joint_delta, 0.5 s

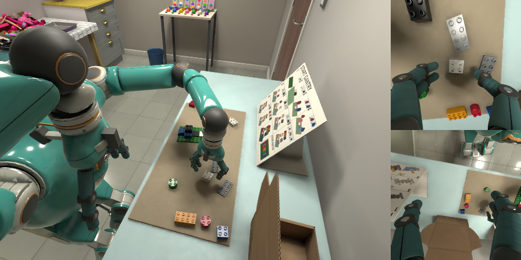R joints 12 131 65 111 -38 106 152, 311 -231 1117, 0 0 -100, 0 100 0, 126, tips 0 -75 146, 12 74 147, -12 74 147. L joints 119 39 -74 87 -84 93 47, 517 0 855, -3 2 -100, 89 -46 -3, 65, tips 0 42 145, 12 -40 146, -12 -41 147. Torso joints 352. Base. Camera 475 -450 1454, -1 74 -67, 100 3 2

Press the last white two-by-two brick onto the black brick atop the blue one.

R500499500500500500500500 L482497491506484482501475t500487500i500513500m500513500 B500500500
